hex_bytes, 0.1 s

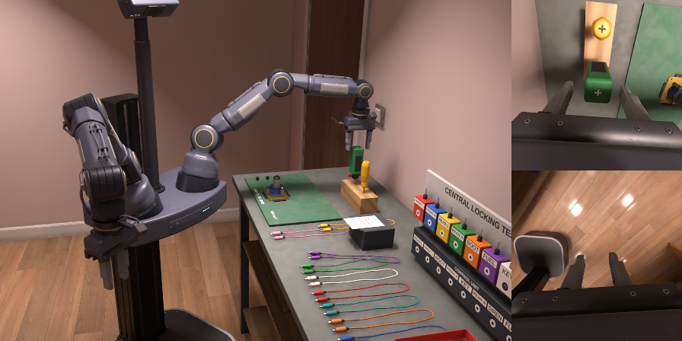R -299 608 908, 0 100 0, -47 0 -88, 36. L 402 602 1808, 1 100 0, -97 0 -22, 70. Base. Camera 830, 0 36 93, 100 -1 0

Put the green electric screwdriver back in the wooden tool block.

800800800800800800AB67F287D74E8008008005D4800800800
